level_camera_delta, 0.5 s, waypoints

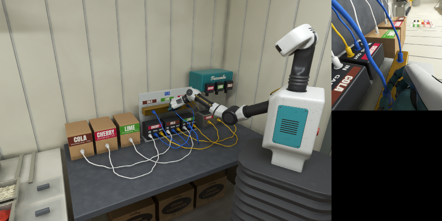R 43 544 1465, -36 65 67, -88 1 -47, 4, tips 21 33 106, 19 59 109, 7 45 62, -10 43 56, -22 42 51. Base. Camera 753, 0 35 94, 100 0 0

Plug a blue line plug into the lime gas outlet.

R500500501500500500510t497493500i499508499m500499508r500498507l501498506 B500500500
